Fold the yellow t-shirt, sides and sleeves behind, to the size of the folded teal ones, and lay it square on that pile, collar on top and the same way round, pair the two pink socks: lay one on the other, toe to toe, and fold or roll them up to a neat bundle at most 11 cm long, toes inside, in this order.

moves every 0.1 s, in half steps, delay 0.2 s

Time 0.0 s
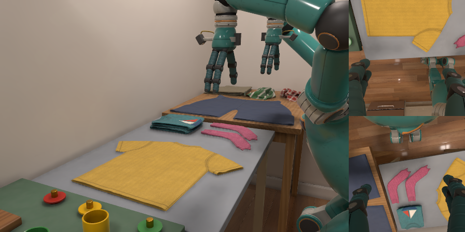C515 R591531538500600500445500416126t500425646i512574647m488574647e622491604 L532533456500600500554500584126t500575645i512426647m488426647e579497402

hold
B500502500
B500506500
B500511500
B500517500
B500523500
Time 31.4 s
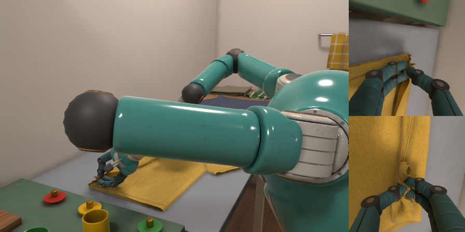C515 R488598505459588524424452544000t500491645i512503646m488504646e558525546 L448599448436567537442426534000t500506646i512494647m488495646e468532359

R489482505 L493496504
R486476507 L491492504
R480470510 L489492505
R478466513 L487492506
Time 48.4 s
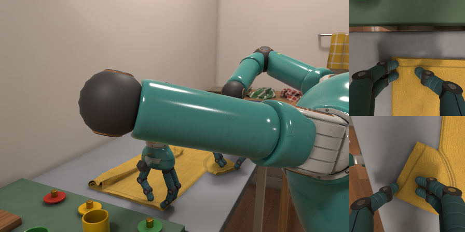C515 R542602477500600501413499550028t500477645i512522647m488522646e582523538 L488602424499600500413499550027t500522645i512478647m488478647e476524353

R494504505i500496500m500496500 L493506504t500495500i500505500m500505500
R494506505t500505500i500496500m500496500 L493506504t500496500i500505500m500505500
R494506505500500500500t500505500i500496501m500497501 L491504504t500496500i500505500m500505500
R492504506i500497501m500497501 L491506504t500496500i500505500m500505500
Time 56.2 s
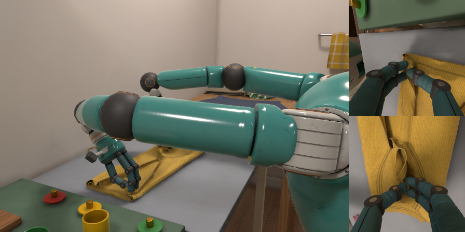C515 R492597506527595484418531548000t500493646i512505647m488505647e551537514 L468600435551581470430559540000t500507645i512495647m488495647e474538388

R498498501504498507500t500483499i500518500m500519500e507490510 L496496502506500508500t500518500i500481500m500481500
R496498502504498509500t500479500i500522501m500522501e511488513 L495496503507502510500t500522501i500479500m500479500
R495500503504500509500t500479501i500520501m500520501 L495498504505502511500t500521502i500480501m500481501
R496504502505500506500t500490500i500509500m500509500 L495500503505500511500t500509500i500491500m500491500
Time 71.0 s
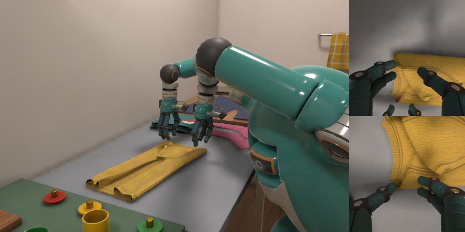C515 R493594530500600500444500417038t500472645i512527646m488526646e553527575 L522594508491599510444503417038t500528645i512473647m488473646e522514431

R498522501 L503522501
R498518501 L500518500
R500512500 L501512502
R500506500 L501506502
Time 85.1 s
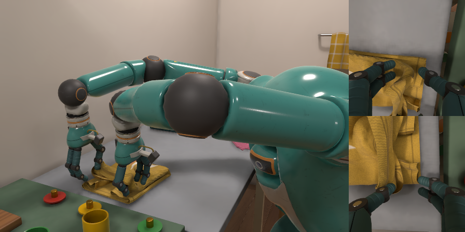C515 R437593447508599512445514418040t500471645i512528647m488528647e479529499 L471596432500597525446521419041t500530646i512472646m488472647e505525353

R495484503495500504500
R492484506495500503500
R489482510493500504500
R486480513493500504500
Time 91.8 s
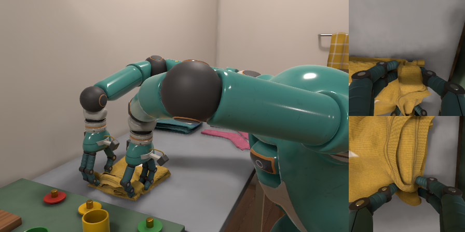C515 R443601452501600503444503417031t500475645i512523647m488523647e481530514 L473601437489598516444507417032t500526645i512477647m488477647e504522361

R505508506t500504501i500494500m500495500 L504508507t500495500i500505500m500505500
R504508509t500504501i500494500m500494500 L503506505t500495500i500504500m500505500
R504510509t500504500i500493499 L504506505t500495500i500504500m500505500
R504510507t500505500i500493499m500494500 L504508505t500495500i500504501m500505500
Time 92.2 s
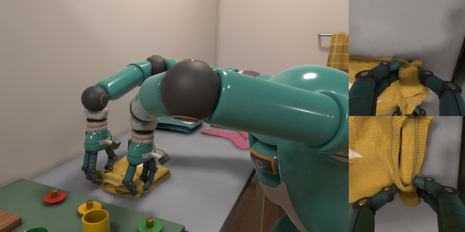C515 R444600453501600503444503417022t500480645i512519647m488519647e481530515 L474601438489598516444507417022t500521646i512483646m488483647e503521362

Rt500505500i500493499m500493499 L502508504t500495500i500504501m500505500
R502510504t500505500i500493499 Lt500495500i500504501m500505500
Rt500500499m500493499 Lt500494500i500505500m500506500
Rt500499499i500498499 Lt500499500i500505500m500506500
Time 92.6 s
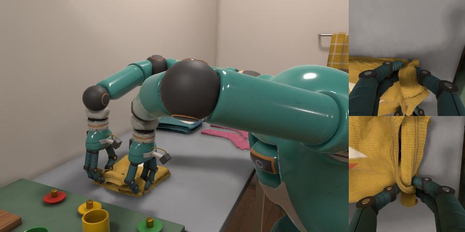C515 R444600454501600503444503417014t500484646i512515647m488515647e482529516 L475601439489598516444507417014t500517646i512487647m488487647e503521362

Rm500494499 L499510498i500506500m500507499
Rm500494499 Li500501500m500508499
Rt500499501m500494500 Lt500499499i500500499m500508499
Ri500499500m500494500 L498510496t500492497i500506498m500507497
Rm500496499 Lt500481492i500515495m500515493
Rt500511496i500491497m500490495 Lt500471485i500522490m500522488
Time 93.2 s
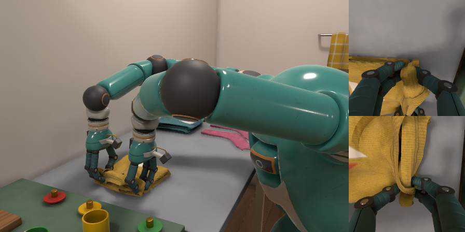C515 R444600454501600503444503417013t500482645i512514647m488510647e482529516 L475601439489598516444508418012t500518647i512488647m488490648e503521362

Rt500522491i500482493m500482491 Lt500470483i500523488m500524486
Rt500529485i500476489m500476487 Lt500471484i500521489
R501510502i500479490 Lm500523487
hold
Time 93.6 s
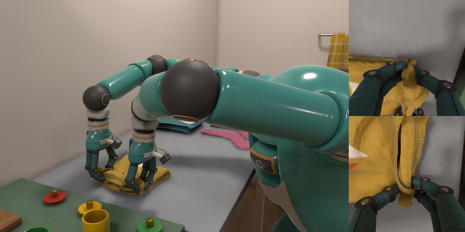C515 R444601454501600503444503417008t500484645i512511646m488508647e482529516 L475601439489598516444508418005t500515645i512493646m488492647e503521362

Lm500523488
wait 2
R502504504 L500502500497500499500
R504498505500500500500 L502496504496500502500
R506488508498500501500 L504486507496500502500
R508478512495502503500 L505478511496500502500
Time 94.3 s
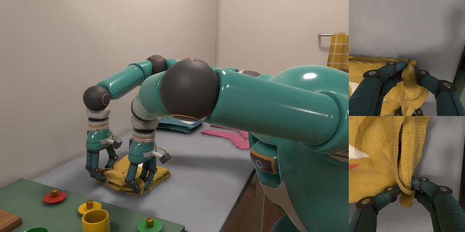C515 R445600454501600503444503417006t500486644i512510646m488508647e482529517 L475601439489598515444507418005t500514645i512493646m488492647e503521363

R510466515495502503500 L507468514495502503500
R512460516495504503500 L510460515493504504500
R512458516493504504500 L509458513494504505500
R512460516493506504500 L508460512495504504500
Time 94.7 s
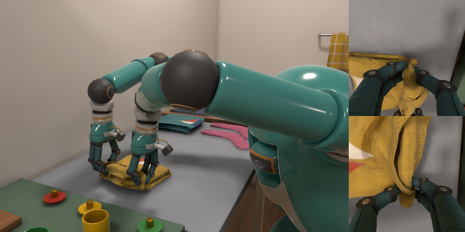C515 R446595457499600500443500418006t500486644i512510646m488508647e484527521 L476596442488598512443503418005t500514645i512493646m488492647e503518365

R512460514495506504500 L509460509495506503500
R510460515495506504500 L508460507495506503500
R509460513495508503500 L506460508495508504500
R508460512495508503500 L505462506494508505500
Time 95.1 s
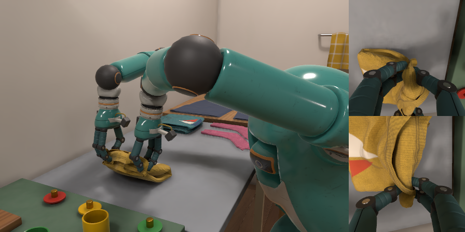C515 R449586460496600496440494420006t500486644i512510646m488508647e487523528 L478587444485598509440498420005t500514645i512493646m488492647e505512368

R509460509495508503500e518476518 L504462503493508504500
R509460509495508504500e518478518 L503462501495508503500
R509460509495510504500 L502460499495510504500
R511462508495512504500 L501460497495512504500
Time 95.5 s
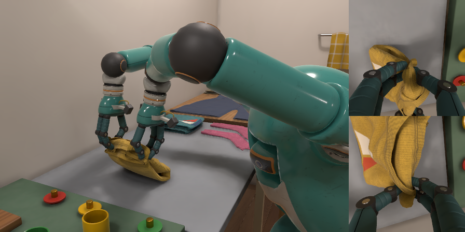C515 R451577463493599492436489424006t500486644i512510646m488508647e491520533 L479579445482598505435493424005t500514645i512493646m488492647e507508370

R512464507495516503500 L502462495495514503500
R513462509495518503500 L502462495495516503500
R515462508497518504500 L503464492495518504500
R517462507497520504500 L502464490497520504500
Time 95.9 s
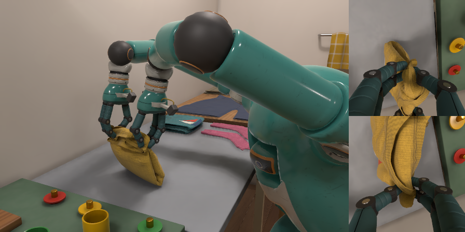C515 R453569464489599489429485432006t500486644i512510646m488508647e494517537 L479570444480598504429488431005t500514645i512493646m488492647e509504370

R517462507497522504500 L501464488497522504500
R519464506497522504500 L499464489495524504500
R519464506495524504500 L498464487495524504500
R521464506497526504500 L498466487497524504500
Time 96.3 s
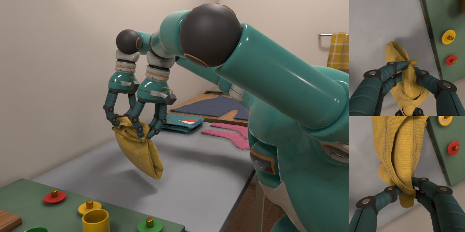C515 R456561466484598489420481443006t500486644i512510646m488508647e498514540 L479562442477597505419484443004t500514645i512493645m488492647e511501367

R520468504497524504500e515480504 L497470490497522504500e512488483
R517474503499520503500 L497474490499520503500
R511482504499514503500 L499482494499514503500
R507488501501510502500 L497488495498510501500
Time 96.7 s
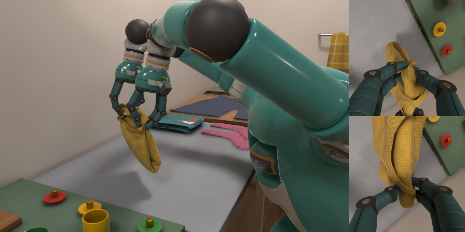C515 R460554467479597490412477458006t500486644i512510646m488508647e501510541 L479555439475597507411481458004t500514645i512494645m488492647e513499364

hold
R502498499 L499498498
hold
hold
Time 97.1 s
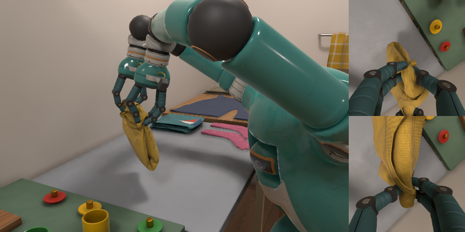C515 R462551467477597492410476464006t500486644i512510646m488508647e502508541 L478553439475597508409480464004t500514645i512494645m488492647e514498362

hold
hold
hold
hold
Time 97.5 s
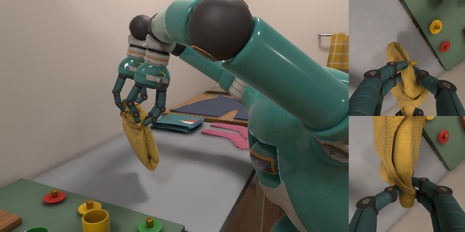C515 R462551467477597492410476464006t500486644i512510646m488508647e502508541 L478553438475597508409480464004t500514645i512494645m488492647e514498362

B500500499
B498497490
B494491475
R502500504498500501500 B491485459
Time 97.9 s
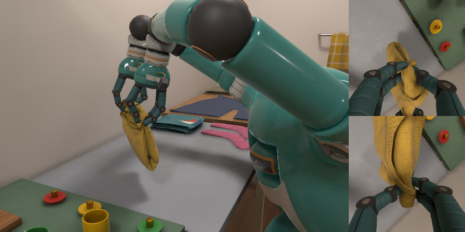C515 R462551468477597492410476464006t500486644i512510646m488508647e502508541 L478553439475597508409480464004t500514645i512494645m488492647e514498362

B488481445
B485478436
B483477430
L503498501501500502500 B484477430
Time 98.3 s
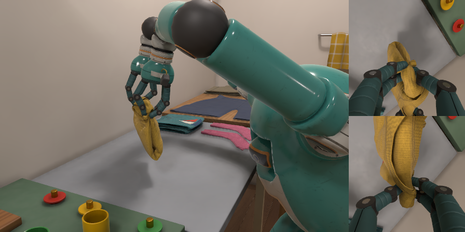C515 R470552492476597495406476476005t500486644i512510646m488508647e516509557 L482553461477597511405480476003t500513645i512494645m488492647e508498377

B485478434
L499500498 B487481443
B490485455
B494490471
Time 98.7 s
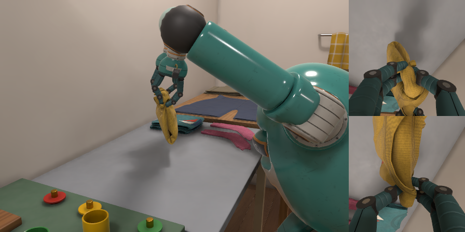C515 R488552527476597499403476495005t500487644i512509646m488508647e547509581 L494553494479596516402479496003t500513645i512494645m488492647e502498407

R496500497 B497495486
B500496490
B501491479
B500482461
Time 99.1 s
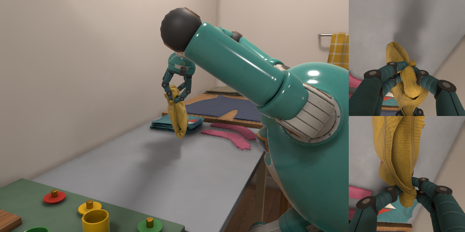C515 R496552539476597501403475503005t500487644i512509646m488507647e563509590 L500553506480596518402479503003t500513645i512494645m488492647e501498421

B500475446
B500470436
B499469432
B499469433
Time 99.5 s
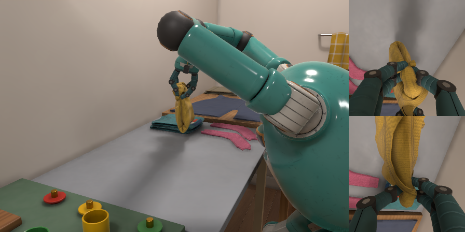C515 R508552560476597505404476515005t500487644i512509646m488507647e577509600 L508553526483596520403479516003t500513645i512494645m488492647e499498438

B499472438
B500476447
B500482460
B500490478
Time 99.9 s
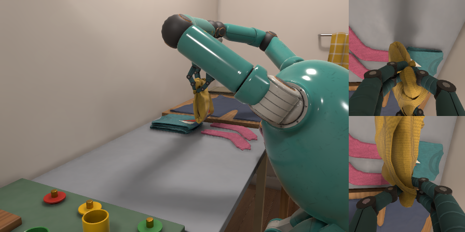C515 R533552589477597509409476533004t500487644i512509646m488507647e609509616 L526553556487596523408479534002t500512644i512494645m488492647e500498472

hold
hold
hold
hold
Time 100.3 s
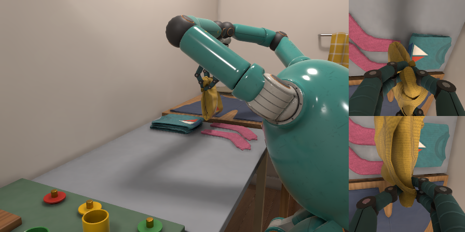C515 R541552596478597510411476538004t500487644i512509646m488507647e622509620 L532553564488596524410479539002t500512644i512494645m488492647e503498486

hold
hold
hold
hold
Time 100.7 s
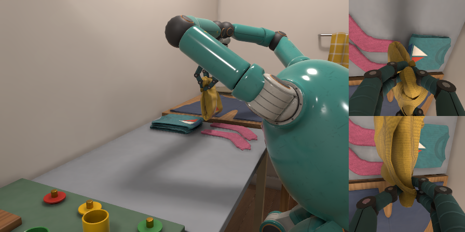C515 R541552596478597510411476538004t500487644i512509646m488507647e622509620 L532553564488596524410479539002t500512644i512494645m488492647e502498485

hold
hold
hold
hold
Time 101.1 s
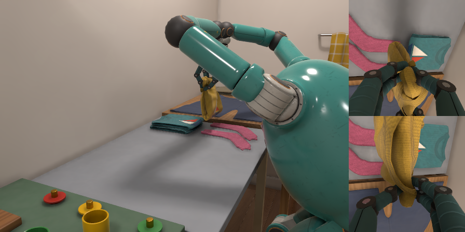C515 R541552596478597510411476538004t500487644i512509646m488507647e622509620 L532553564488596524410479539002t500512644i512494645m488492647e502498485

hold
hold
hold
hold
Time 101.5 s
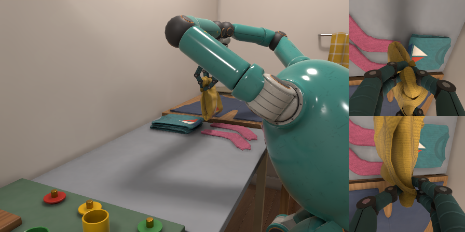C515 R541552596478597510411476538004t500487644i512509646m488507647e622509620 L532553564488596524410479539002t500512644i512494645m488492647e502498485

hold
hold
hold
hold
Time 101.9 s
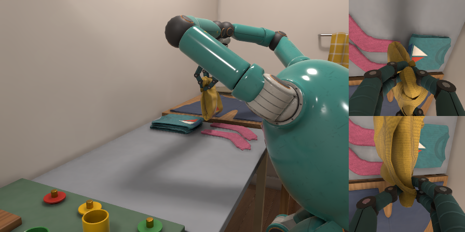C515 R541552596478597510411476538004t500487644i512509646m488507647e622509620 L532553564488596524410479539002t500512644i512494645m488492647e502498485

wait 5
R498500501500502500500 L496500500500502500500
R496500500 L491500500502502499500
R491500500500502500500 L487500502502502499500
R487500502500502500500 L483502502500504500500
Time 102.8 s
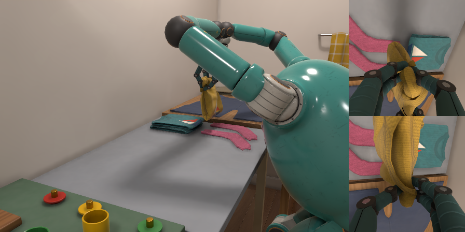C515 R540551596478597510411476539004t500487644i512509646m488507647e622509620 L531553564488596524411479540002t500512644i512494645m488492647e502498485

R484500503500504500500 L479502503
R479500503 L477500503500502500500
R478502504500504500500 L473500504500502500500
R476502505 L471502505500504500500
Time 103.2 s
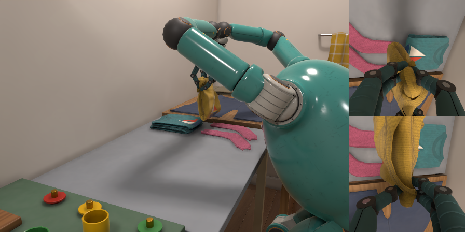C515 R537551597478597511412476541004t500487644i512509646m488507647e619508619 L528554565489596525411479541002t500512644i512494645m488492647e501500484

R476502505 L473504504
R474504506501502502500 L473504504500502500500
R475504508 L472504507500502500500
R476504510500502500500 L473504509
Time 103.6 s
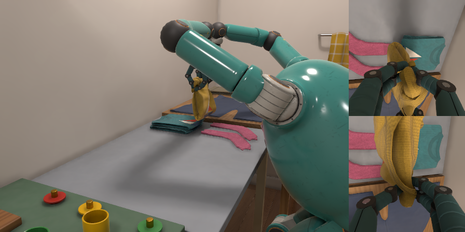C515 R532552598478597511412476542004t500487644i512509646m488507647e615508619 L522554566490596525412480543002t500512644i512494645m488492647e499502483

R476504510 L475504508
R476504510 L476506510
R477508511 L474508511
R475512512 L474512511499500498500
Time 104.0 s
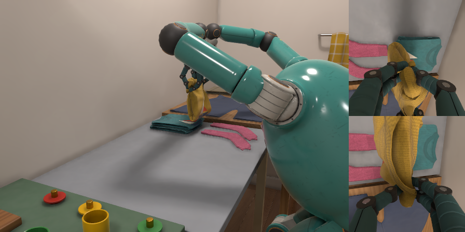C515 R527553599478597511413476543004t500487644i512509646m488507647e610509618 L516555568490596525412480544002t500512644i512494645m488492647e498504483

R475516512499502498500 L475516512
R473520513498502496500e477504494 L475520512498502496500
R473524513e477504494 L475522512498502496500
R476524514498500496500 L475524512498500496500
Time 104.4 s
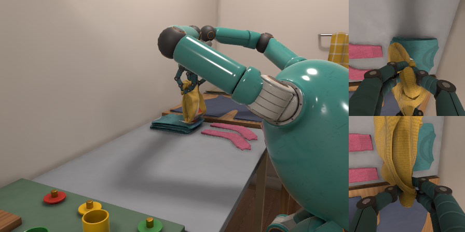C515 R522556602480597511413477544004t500487644i512509646m488507647e606510617 L511558570491597524412481544002t500512644i512494645m488492647e497506484

R476526514 L475524512498500496500
R476526514500500496500 L474528511498500496500
R475528512500500496500 L476528510498500496500
R477528511498500496500 L477528511498500496500
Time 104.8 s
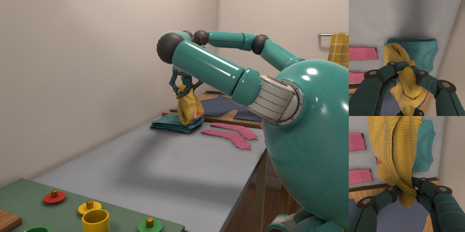C515 R516561605482598509412480544004t500487644i512509645m488507647e601512616 L505563573494597523412484544002t500512644i512494645m488492647e496511486

R478530513498500496500 L478530511498500496500
R479532512497500495500 L478532511497500495500
R478534511497500495500 L478534509497500495500
R478534511497500495500 L479532508497500495500
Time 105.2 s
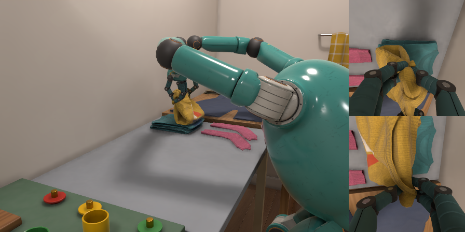C515 R511568607486599508412484544004t500487644i512509645m488507647e595516615 L501569576497598521411488545002t500512644i512494645m488492647e495515489

R482530509 L481528507500500496500
R487524506498500496500 L486524507500500496500
R491518504 L491520504
R494512505499500498500 L495512503499500498500
